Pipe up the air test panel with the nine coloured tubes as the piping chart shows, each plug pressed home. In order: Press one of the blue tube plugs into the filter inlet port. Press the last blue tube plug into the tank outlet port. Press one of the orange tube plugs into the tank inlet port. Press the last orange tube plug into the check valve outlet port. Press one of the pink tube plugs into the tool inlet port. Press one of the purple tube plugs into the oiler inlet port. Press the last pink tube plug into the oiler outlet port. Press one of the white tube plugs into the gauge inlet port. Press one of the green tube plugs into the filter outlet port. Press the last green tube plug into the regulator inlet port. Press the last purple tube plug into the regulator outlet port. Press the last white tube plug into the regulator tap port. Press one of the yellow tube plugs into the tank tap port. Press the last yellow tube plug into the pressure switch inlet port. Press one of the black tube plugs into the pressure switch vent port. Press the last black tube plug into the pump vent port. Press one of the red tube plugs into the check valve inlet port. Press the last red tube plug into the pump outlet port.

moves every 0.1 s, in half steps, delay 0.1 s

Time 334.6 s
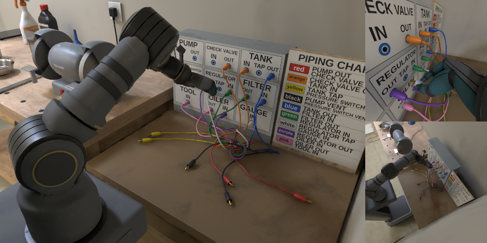C530 R520599463540575553580500440004t516526605i514548606m506538553e482534381

Rt501509497
hold
hold
hold
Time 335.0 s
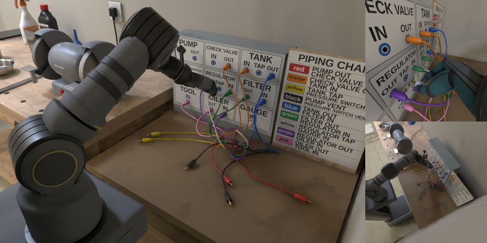C530 R520599463540574553580500440004t516526605i513547605m506538553e482534381

hold
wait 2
R508500505502502499500
R514500510502504499500
R516500514502504499500
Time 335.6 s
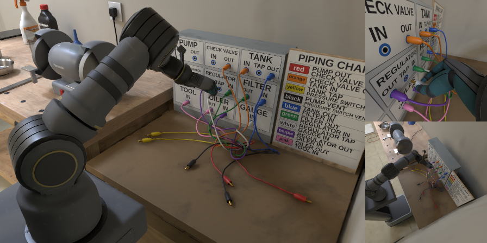C530 R521599464541574553579500439004t516526604i513547605m506538553e482535382

R513498513t502510497i501491497
R509498511
R508500509
R508502505
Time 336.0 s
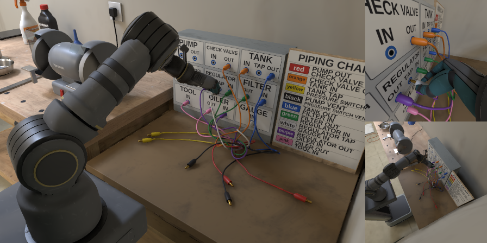C530 R523599466542574553579500438004t516526604i513548606m506538553e482537384

R507502503
R505500504
R504498507
hold
